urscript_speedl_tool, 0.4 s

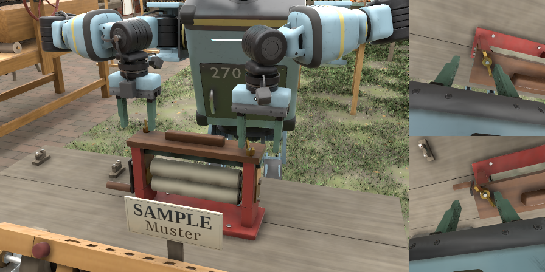R -164 362 923, -1 100 -1, 95 0 -32, 62. L 111 361 795, -1 100 0, -95 -1 32, 62. Base. Camera 581, -1 39 92, 100 1 0

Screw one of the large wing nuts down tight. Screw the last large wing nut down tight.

speedl(in_tool([0.031, 0.048, 0.007, 0.00, 0.01, 0.08]), a=5) # right
rq_move(185) # right
speedl(in_tool([0.032, 0.043, 0.008, 0.00, 0.01, 0.08]), a=5) # left
rq_move(185) # left
set_base([0.000, 0.000, 0.000])
